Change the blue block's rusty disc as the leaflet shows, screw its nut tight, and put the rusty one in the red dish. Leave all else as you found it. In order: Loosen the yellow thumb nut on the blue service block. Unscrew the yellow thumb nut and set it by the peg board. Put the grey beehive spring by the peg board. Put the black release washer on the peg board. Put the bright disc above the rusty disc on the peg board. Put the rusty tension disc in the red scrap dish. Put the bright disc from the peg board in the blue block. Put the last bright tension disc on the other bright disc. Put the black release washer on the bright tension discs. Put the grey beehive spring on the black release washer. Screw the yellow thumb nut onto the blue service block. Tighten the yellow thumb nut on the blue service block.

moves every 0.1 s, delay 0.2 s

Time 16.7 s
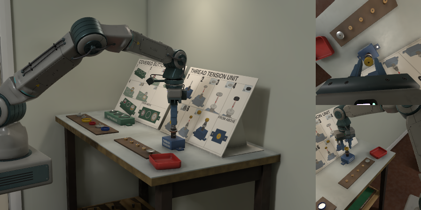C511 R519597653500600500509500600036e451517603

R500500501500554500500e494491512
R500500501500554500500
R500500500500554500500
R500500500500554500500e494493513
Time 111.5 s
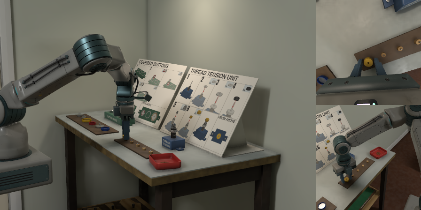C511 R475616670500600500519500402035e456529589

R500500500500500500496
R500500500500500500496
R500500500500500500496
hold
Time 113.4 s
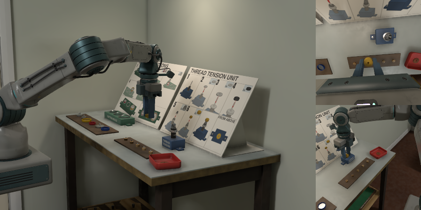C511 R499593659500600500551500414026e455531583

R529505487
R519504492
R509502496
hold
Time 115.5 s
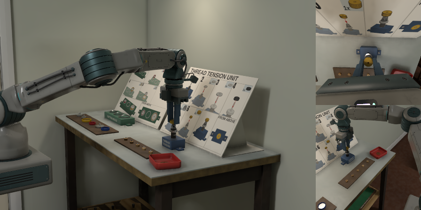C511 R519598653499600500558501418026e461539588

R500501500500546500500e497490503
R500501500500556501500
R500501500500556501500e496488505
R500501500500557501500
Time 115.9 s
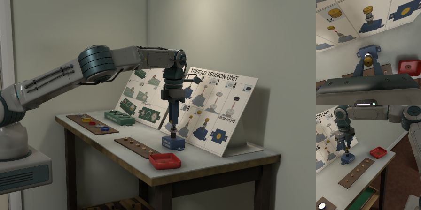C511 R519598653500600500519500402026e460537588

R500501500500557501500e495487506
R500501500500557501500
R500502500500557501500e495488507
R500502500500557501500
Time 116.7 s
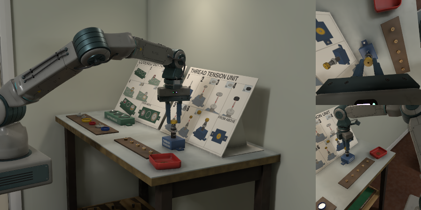C511 R519597653501600500400501492026e455525594

R499502500500557501500e494488511
R499502500500557501500
R499503500500557502500
R499503500500557502500e495491513
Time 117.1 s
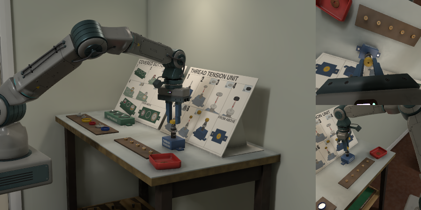C511 R520597653501600500435501576026e452518600

R499503500500557501500
R499503500500556501500
R499503500501556501500e495493513
R499503500501557501500
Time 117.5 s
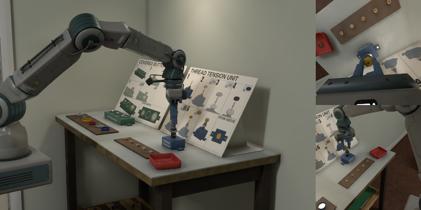C511 R520597653501600499513501599026e449513607

R499503500501557501500
R499503500500557501500e497494513
R499504500500557501500
R499504500500556501500
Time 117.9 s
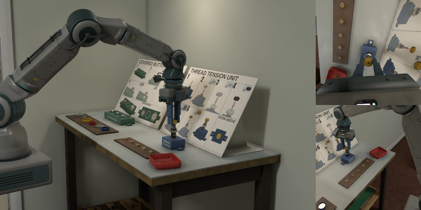C511 R520597653501600500582500557026e447510612

R499504500500556501500
R499504500500557501500e497498513
R499504500500557501500e498499511
R499504500500557501500
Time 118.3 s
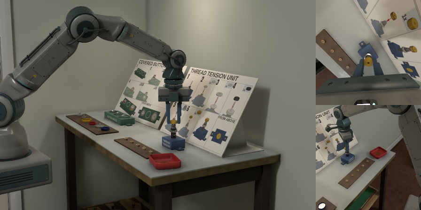C511 R520597653501600500599499487026e445508617

R499504500500553501500
R499504500500533501500
R499504500500512501500
hold
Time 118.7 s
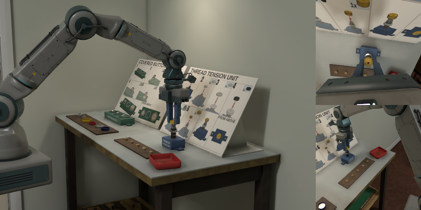C511 R519597653501600500560499420026e443507624

hold
R500500500500500500500
hold
hold
hold
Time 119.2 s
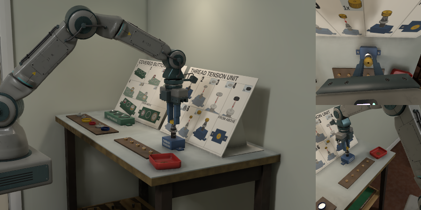C511 R519597653501600500557499418026e443507624

R500500500500499500510
R500500500500500500509
R500500500500500500500
hold
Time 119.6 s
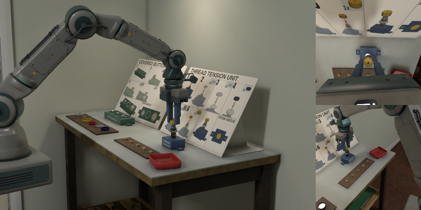C511 R519597653501600500558499418035e443507624

R500500500500498500500
R500502500500481501500
R499503500500459501500
R499503500500446500500
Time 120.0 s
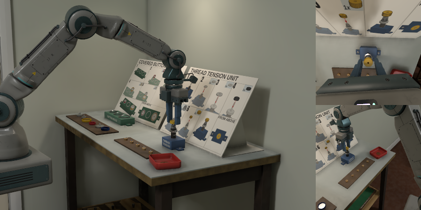C511 R519597653500600500566500425035e443507623

R499501500500443500500e506505484
R500500500500443500500
R501500500500444500500
R500500501500444500500e505505485
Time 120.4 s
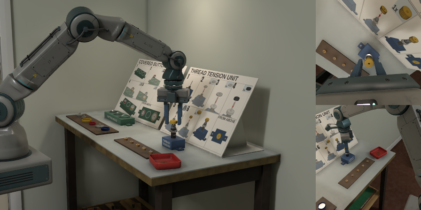C511 R519598653500600500600500497035e445509617

R500500500500443500500
R500500499501443500500
R499500500501443499500e505508484
R499500501500443499500
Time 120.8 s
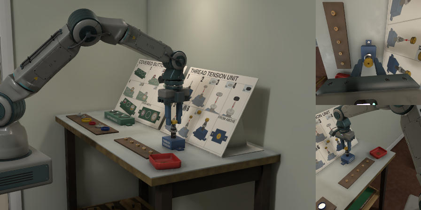C511 R519598653500600499577501564035e447511613

R500500500500444499500
R501500500500444500500e507510486
R500500500500443500500
R500500500500443499500e507511485
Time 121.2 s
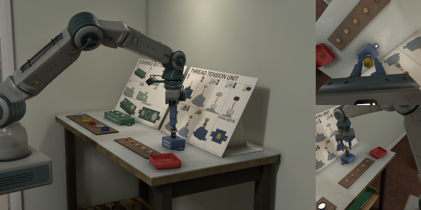C511 R519598653500600500504500600035e449514607

R500500500500443499500
R500500500500444499500
R500500500500444499500e507513488
R500500500499443499500
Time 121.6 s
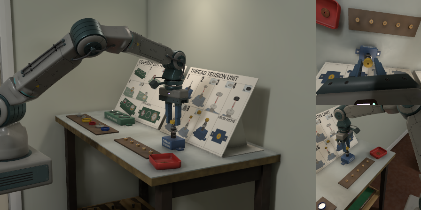C511 R519598653500600500421500562035e452519599

R500500500499443500500
R500499500500444500500e507514489
R500500500500444499500
R500500499500443499500e507515489
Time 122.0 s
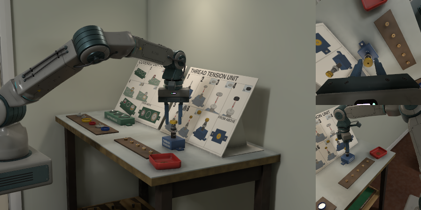C511 R519598653500600500400500493035e454523596

R499500501500443499500
R500500500500443500500
R500500500500443500500e506515493
R500500500500444499500
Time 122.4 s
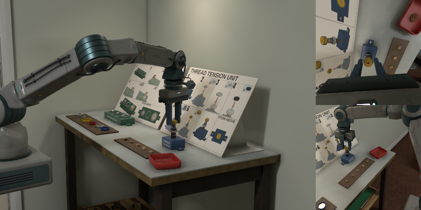C511 R519598653500600500447500415035e458531591

R500501499500444499500e505515493
R500500500500443499500
R501500501500445499500e505514496
R500500500500462499500
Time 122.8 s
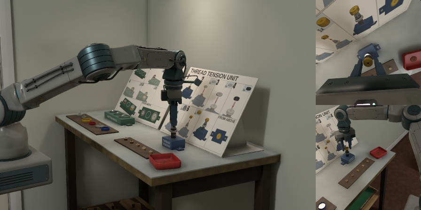C511 R519599653500600500528500404035e460537588

R500500500500484500500
hold
hold
R499500500500500500491
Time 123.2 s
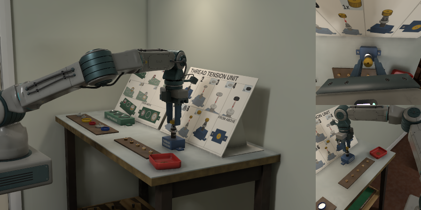C511 R519598653500600500558500419035e461539587

hold
R500500500500500500491
R500500500500500500491
hold
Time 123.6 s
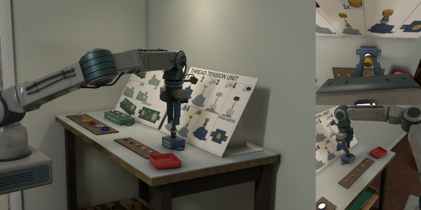C511 R519599653500600500558500419026e461539587

hold
R500500500500502500500
R500500500500519500500
R500500500500541500500e497491503
R500500500500554501500
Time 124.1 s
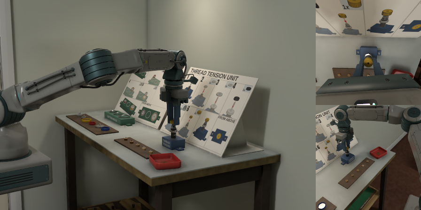C511 R519599653500600500555500417026e461539587

R500500500500556501500e496488505
R500500500500557501500
R500500500500557501500
R500500500501557501500e495488506
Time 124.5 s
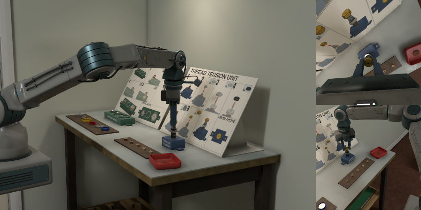C511 R519599653500600500482500402026e459535589

R500500500501557501500
R500500500500557501500
R500501500500556501500e495487509
R500501500500556501500
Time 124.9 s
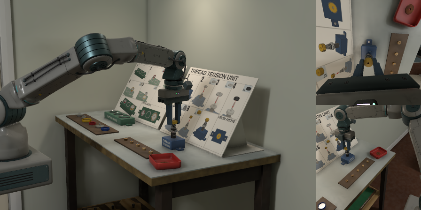C511 R519598653500600500414500448026e457529592

R499501500500557501500e495488510
R499501500500557501500
R499501500500557502500
R499501500500557502500e495490512
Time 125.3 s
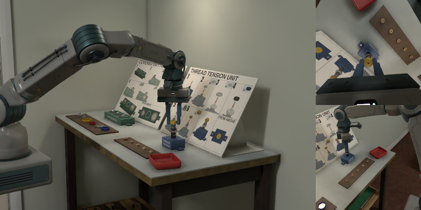C511 R520598653501600500408501539026e453521597

R499501500500557502500
R499501500500556501500
R499502500500556501500e495491513
R498502500500557501500
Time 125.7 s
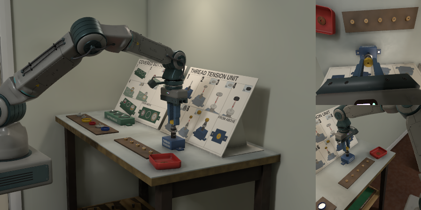C511 R520598653501600500458501591026e452517602

R498502500501557501500
R498502500501557501500e495493513
R498502500501557502500
R498502500501556502500
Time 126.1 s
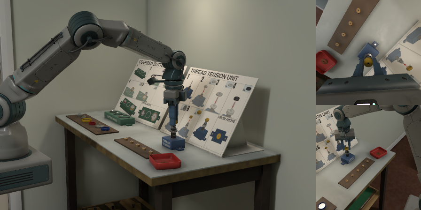C511 R520598653501600500539500592026e449513608

R498502500500556501500e496494514
R499502500500557501500
R499502501500557501500
R499503501500557501500e497497514
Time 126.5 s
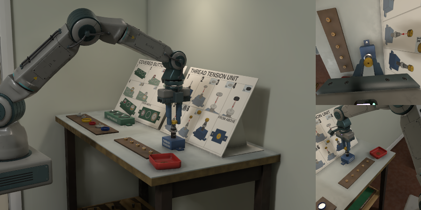C511 R520598653501600500597499523026e446509615

R499503501500556501500
R499503500500556502500
R499503500500555502500
R499503500500538501500
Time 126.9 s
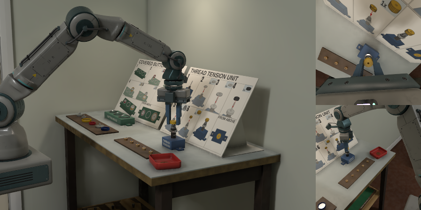C511 R519598653501600500588499452026e444508620

R499503500500516501500
hold
hold
R500500500500500500500
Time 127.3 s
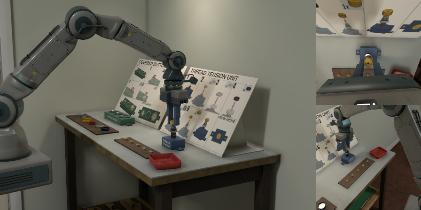C511 R519598653500600500558500418026e443507624

hold
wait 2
R500500500500499500510
R500500500500499500509
hold
